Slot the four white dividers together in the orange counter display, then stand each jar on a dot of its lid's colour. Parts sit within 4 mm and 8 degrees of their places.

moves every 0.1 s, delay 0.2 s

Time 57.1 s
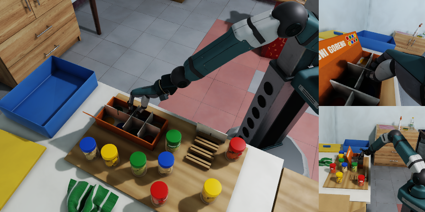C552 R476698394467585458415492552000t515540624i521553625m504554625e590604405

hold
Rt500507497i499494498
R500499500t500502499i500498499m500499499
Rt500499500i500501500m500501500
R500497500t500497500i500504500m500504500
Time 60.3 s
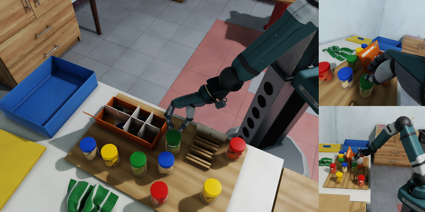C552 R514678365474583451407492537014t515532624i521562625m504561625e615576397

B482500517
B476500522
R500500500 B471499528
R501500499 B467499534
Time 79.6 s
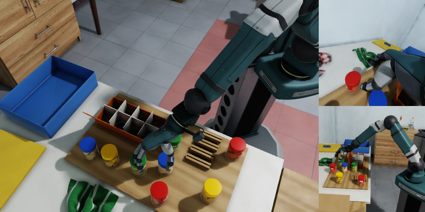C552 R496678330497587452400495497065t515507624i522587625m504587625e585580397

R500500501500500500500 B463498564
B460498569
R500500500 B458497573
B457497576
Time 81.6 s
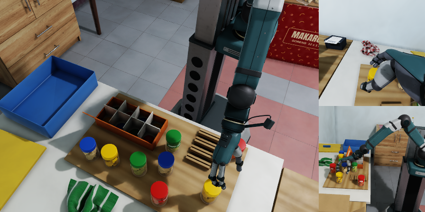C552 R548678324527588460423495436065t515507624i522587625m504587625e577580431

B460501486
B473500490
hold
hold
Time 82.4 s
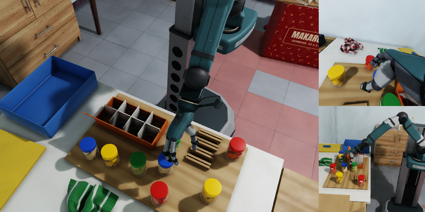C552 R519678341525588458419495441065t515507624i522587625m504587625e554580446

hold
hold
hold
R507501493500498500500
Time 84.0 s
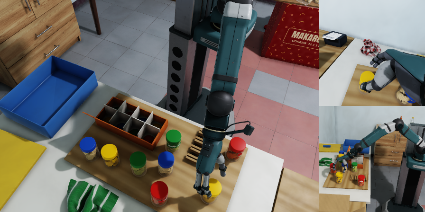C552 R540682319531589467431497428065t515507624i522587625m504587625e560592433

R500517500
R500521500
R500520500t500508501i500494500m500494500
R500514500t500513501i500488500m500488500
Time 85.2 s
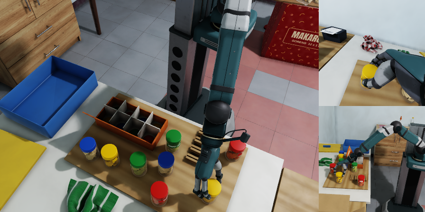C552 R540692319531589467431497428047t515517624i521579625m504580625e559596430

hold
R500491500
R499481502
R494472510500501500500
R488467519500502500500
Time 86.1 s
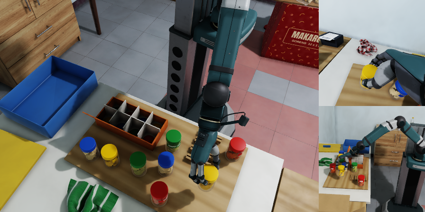C552 R535677327529589465428496431047t515516624i522578625m504579625e559586439

R474482539501506500500
R473485540501507500500
R473488541501507500500
R472491542501507500500
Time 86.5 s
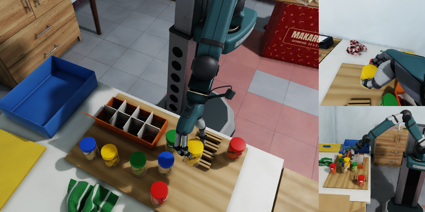C552 R525668343526589462422496437047t515516624i522578625m504579625e558575452

R472495542500508500500
R472498542500508500500
R471502542501509500500
R471505542501509500500
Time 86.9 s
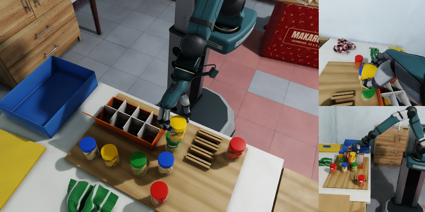C552 R513664361521589459415496447047t515516624i522578625m504579625e558568464

R474511539501508500500
R478517533500507500500
R485519521500505500500
R492517511
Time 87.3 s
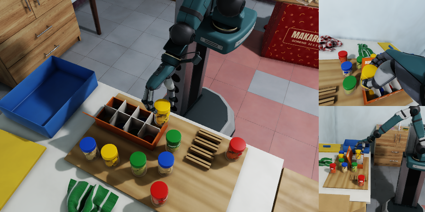C552 R503665377517589458410497457047t515516624i522578625m504579625e557565472

R496510505
hold
R499500501500500500500
hold
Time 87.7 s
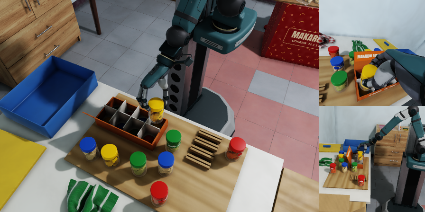C552 R497673385514589457407497463047t515516624i522578625m504579625e554566471

R500501499
R501505499501499500500
R501510499501499501500t500520496i499488498
R501515499
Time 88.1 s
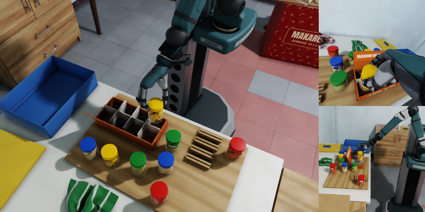C552 R497673385514589457407496463047t515516624i522578625m504579625e554567471

R501520499
R500522500500500500500
R500522500
R500520500
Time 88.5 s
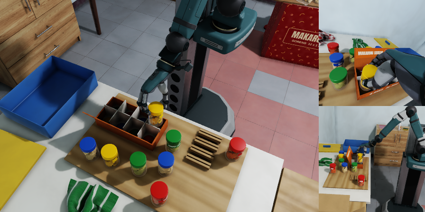C552 R497678385514589458408496462047t514517624i521578625m504579626e551569467

R500517500
R500513500
R500509500
R500505500
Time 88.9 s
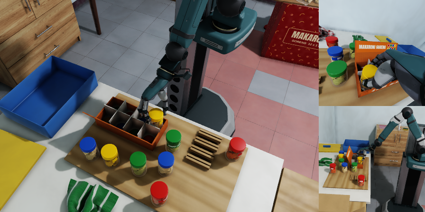C552 R497688385514589458408496462047t514517624i521578625m504579626e547573462

hold
hold
R500500500
hold
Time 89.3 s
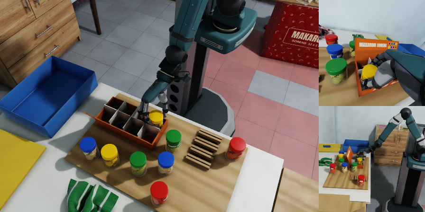C552 R497691385514589457408496462047t515517624i521578625m504579625e546574460

hold
hold
R500500500
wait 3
Rt501514498i499491499m500495499
Rt500504500i500497500m500498500
Rt500499500i500501500m500501500
Rt500497500i500503500m500503500
Rt500494500i500505500m500505500
Rt500493500i500507500m500507500
Rt500495500i500504500m500503500
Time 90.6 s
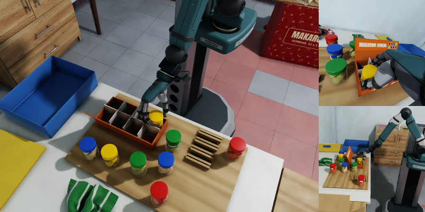C552 R497690385514589458408496462051t515514625i521580625m504581626e546574461

Rt501498500i500501500
hold
R500501500
R500499501m500499500
R500491501
R500481499t500501500
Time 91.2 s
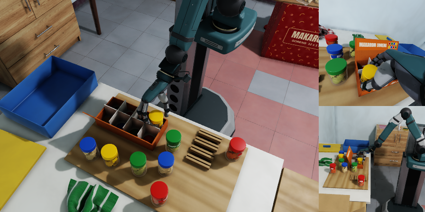C552 R497691385514589458408496462062t515508625i521585626m504586626e546574460

R501472495500499500500
R502468489501498500500t500499500i500502500m500502500
R505471476501495500500t500498500
R507475464501493501500
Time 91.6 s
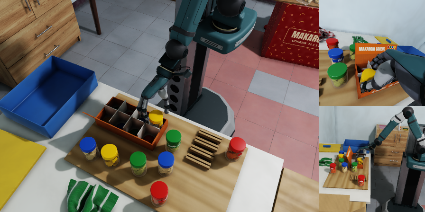C552 R497683384514589458408496461061t515509625i521585626m504585626e549571464

R508480456502492501500
R509486453502492501500
R510497452501492501500
R510508454501493501500
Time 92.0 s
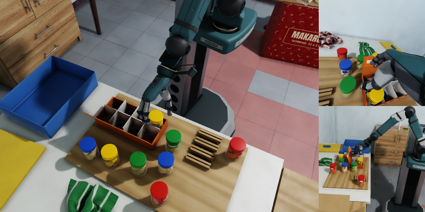C552 R500672370517591461412496453065t515507625i521587626m504587626e552570463

R509518459501494501500
R508524465500495501500
R506522475500497500500
R503516485500498500500
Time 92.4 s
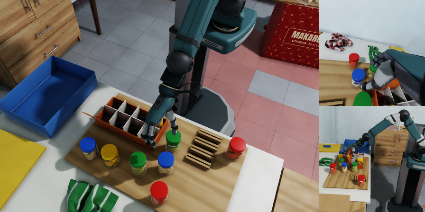C552 R503673352520592466417497444065t515507625i521587626m504587626e550578451

R502508493
hold
hold
R500501501
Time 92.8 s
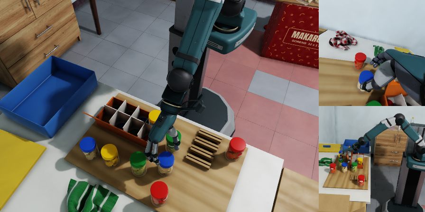C552 R505682343521592467420497440065t515507625i521587626m504587626e548585444

R500508501
R500516500
R500521500
R500521500t500505500i500495500m500494500
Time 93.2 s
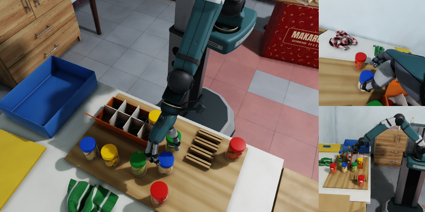C552 R505683343521592467420497440065t515507625i521587626m504587626e548585443

R500513500t500511500i500489500m500488500
R499506500t500511500i500489500m500489500
Rt500502500i500499500m500499500
R500501501t500508499i500497499m500499499
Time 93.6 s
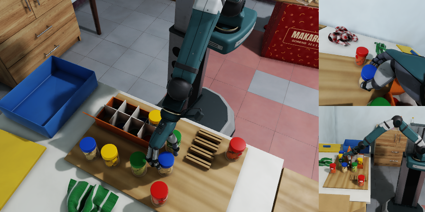C552 R505691342521592467420497440055t515512625i521581626m504581626e546589440

Rt500516497i499492498m501496498
Rt501519497i499489498m501493498
Rt501517497
Rt501519496i500487498m500491498
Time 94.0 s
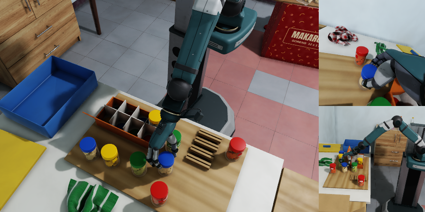C552 R505692343521592467420497440047t516516624i521578625m504579625e546589440

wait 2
R500489500
R500477501
R499464503
R497455507500501500500
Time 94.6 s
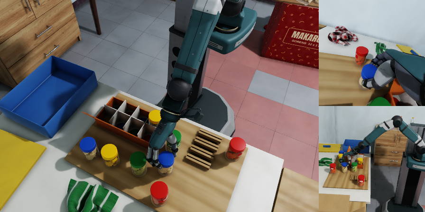C552 R505690343521592467420497440047t516516624i522578625m504578625e547588441

R494451513500502500500
R492452520500503500500
R488459529500504500500
R483468537500506500500
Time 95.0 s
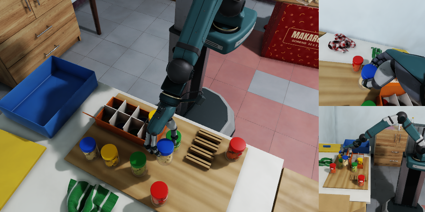C552 R504674345520592467419496441047t516516624i522578625m504578625e550579449

R480481544500507500500
R479493547501508500500
R478503548501508500500
R478509548501509500500
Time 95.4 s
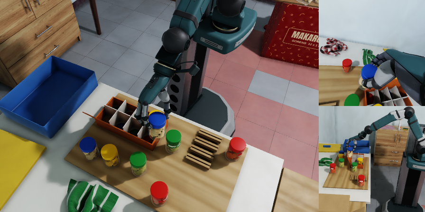C552 R497658361517592464414496449047t516516624i522578625m504578625e553570463

R479514547501509500500
R481517542500508500500
R485517532500506500500
R489513521501504500500
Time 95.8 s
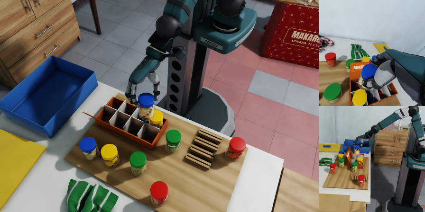C552 R488661382513592463408496460047t516516624i522578625m504578625e554566472

R493507511
hold
hold
hold
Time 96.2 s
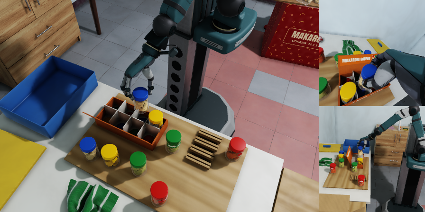C552 R484666392510592462406497467047t516516624i522578625m504578625e553566474

R500508500500499501500
R501518500500499502500
R501525500500499501500
R500528500
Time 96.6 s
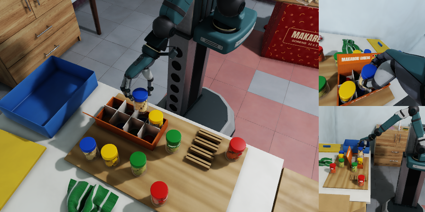C552 R484669392509592462406496466047t516516624i522578625m504578625e552566474

R500528500
R500527500
R500526500
R500523500
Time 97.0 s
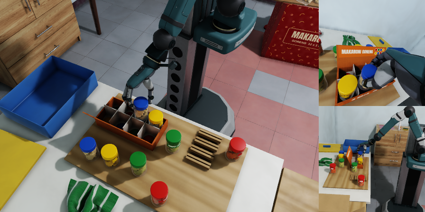C552 R484681392509592463406495465047t516516624i522578625m504578625e547570468

R500517500
R500511501
R500506501
R500501500
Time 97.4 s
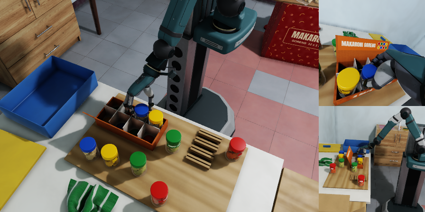C552 R484690392509592463406495465047t516516624i522578625m504578625e542574464

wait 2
Rt500515498i499490499m500493499
Rt500505500i500497500m500498500
Rt500499500i500501500m500501500
Rt500497500i500503500m500503500
Rt500495500i500505500m500505500
Rt500494500i500506500m500506500
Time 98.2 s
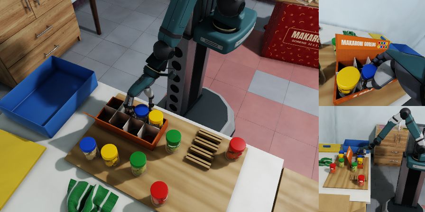C552 R484691392509592462406495465050t516514624i522579625m504580625e542575463

Ri500504500m500504500
Rt499498500m500501500
Ri499500500
hold
R500498500
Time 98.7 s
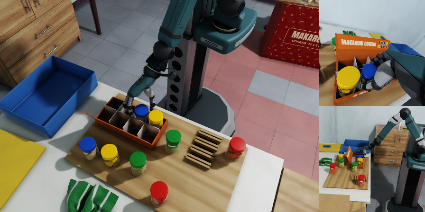C552 R484691392509592463406495465062t515508624i522585625m504585625e541575463

R500490500
R501481500
R504472499500499500500
R508467496500498500500t500498500i500502500m501502500
R520468491500496500500
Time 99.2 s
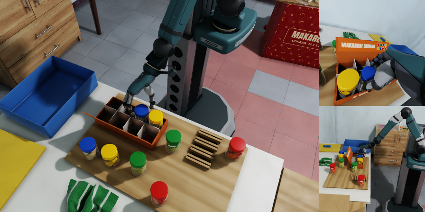C552 R484687392509592463406495465062t515508624i521585625m504585625e544573465

R532473486500494500500m500502500
R540481483500492500500
R544489480500491499500
R546494479500490499500
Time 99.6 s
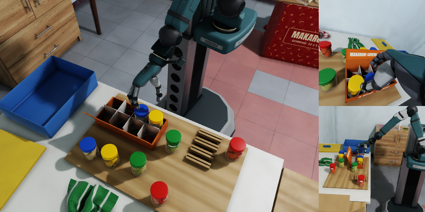C552 R492673388511592463409495460065t515507624i521587625m504587625e553567471

R548497479500490500500
R549499478500489499500
R548502478500490499500
R548504478499490499500
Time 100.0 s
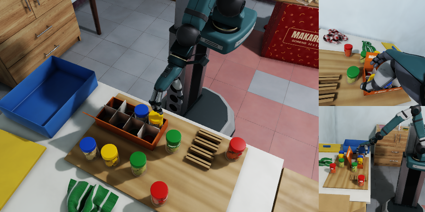C552 R511670380517592465416495447065t515507624i521587625m504587625e560565472

R549506478499490499500
R548508479500489499500
R547510479500490499500
R547512479499490499500
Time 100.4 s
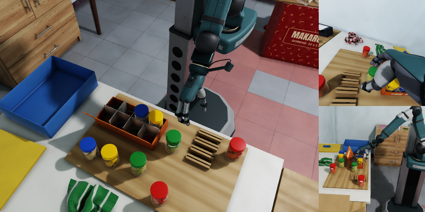C552 R532671371523592468425496434065t515507624i521587625m504587625e564565469

R547514480499490499500
R545514481500491499500
R541513483500492499500
R532511487500494500500
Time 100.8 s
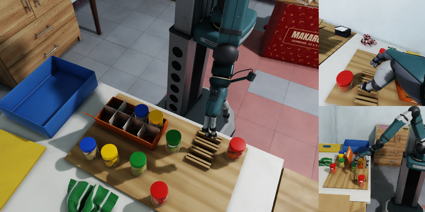C552 R552677362528592472436496423065t515507624i521587625m504587625e567568461

R522507491500496500500
R512503496500498500500
hold
hold
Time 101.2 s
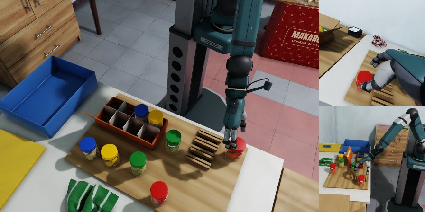C552 R566681356531592475444497417065t515507624i521587625m504587625e570571455

R500500500
hold
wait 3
R500509500
R500517500
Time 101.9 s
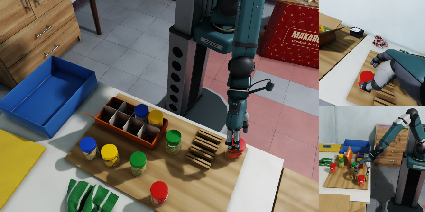C552 R567682356532592475444497417065t515507624i521587625m504587625e571571454

R500521499
R500520500t500507500i500494500m500494500
R500514500t500513500i500488500m500488500
R500506500t500507500i500492500m500492500
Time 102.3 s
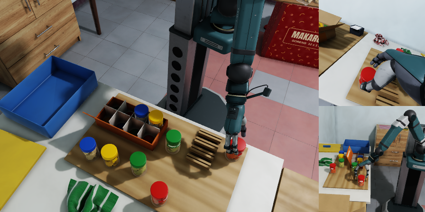C552 R567688356532592475444497417065t515507624i521587625m504587625e570574450

Rt500505500i500497500m500499500
R500501501t501512498i500494499m500499499
R500501500500500500500t501519497i500490499m500496499
Rt501518497i500489499m500495499
Rt501519497i499486498m500492499
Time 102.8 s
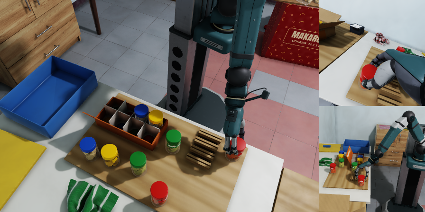C552 R567691356532592475444497417049t515515624i521579625m504580625e570576448

hold
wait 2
R500491500
R498480501
R489472506500502500500
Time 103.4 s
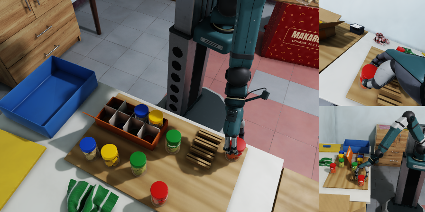C552 R567691356532592475444497417047t515516624i521578625m503579625e570576448

R478468511500505500500
R468470514500507500500
R461474517500509500500
R458476519500509500500
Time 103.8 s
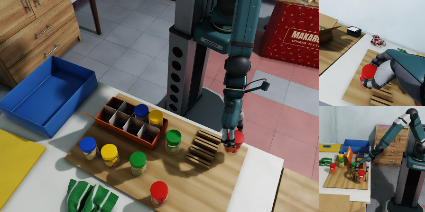C552 R562680358531592474441497419047t515516624i521578625m503578625e569570457

R457477519500509500500
R456478519500510500500
R455481520500510500500t500520496
R454484521500510500500
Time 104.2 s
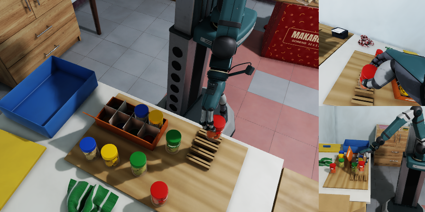C552 R544669366527591470431496428047t515516624i521578625m503578625e567565468

R453487521500510500500
R452490521501511500500
R452493522501511500500
R451496522500511501500
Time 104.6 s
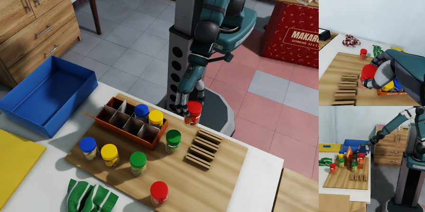C552 R525662375522591466420497440047t514516624i521578625m503579625e565563476

R451498522500511501500
R451500522500511501500
R451501523500511501500
R451501523500510500500
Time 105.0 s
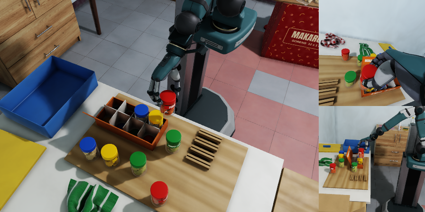C552 R504660384516591463411497454047t514516624i521578625m503579625e561563478

R452502522501510500500
R454506521500509500500
R459510520500508501500
R471512514500506501500
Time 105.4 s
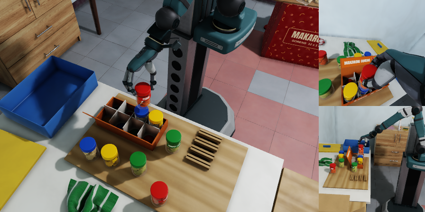C552 R484660393510592461405497469047t514516624i521578625m503579625e555564477

R483513509
R492509505
R497503502500501500500
hold
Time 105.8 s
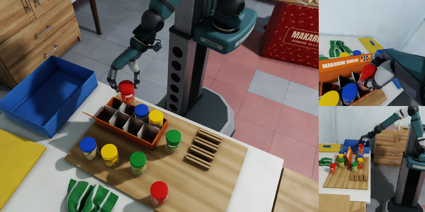C552 R471666399506592460403497477047t514516624i521578625m503579625e549567475

hold
R501505500501498501500
R502512499502497502500
R501522499
